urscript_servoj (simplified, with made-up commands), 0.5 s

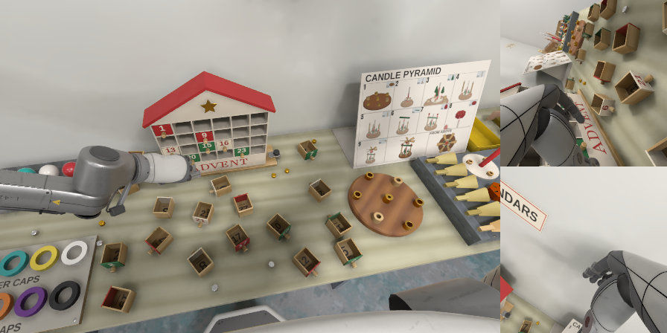R joints 84 77 -32 91 -98 103 -148, 579 -325 581, 0 0 -100, 100 0 0, 104, tips 9 -10 133, 25 112 135, 7 113 135, -11 113 131. L joints 73 62 -111 122 -9 -21 39, 541 100 109, 56 -5 -83, 8 100 0, 38, tips 12 -13 134, 16 -88 135, 7 -47 80, -11 -44 71. Torso joints 750. Base. Camera 129 -14 660, 59 -11 -80, -18 -98 0
right: servoj([1.4679, 1.3356, -0.5518, 1.5918, -1.7129, 1.7995, -2.5910])
right: rq_move(0)
right: set_thumb([0.009, -0.010, 0.133])
right: set_index([0.025, 0.112, 0.135])
right: set_middle([0.007, 0.113, 0.135])
right: set_ring([-0.011, 0.113, 0.131])
left: servoj([1.2661, 1.0812, -1.9386, 2.1296, -0.1576, -0.3622, 0.6860])
left: rq_move(161)
left: set_thumb([0.012, -0.013, 0.134])
left: set_index([0.016, -0.088, 0.135])
left: set_middle([0.007, -0.047, 0.080])
left: set_ring([-0.011, -0.044, 0.071])
set_torso([0.750])
set_base([0.000, 0.000, 0.0000])

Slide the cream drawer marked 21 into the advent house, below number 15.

right: servoj([1.4683, 1.3342, -0.5528, 1.5898, -1.7140, 1.7992, -2.5919])
left: servoj([1.3426, 1.1040, -2.0506, 2.2990, -0.2083, -0.2752, 0.5506])
left: rq_move(160)
left: set_thumb([0.013, -0.013, 0.134])
set_base([0.000, 0.000, 0.0003])
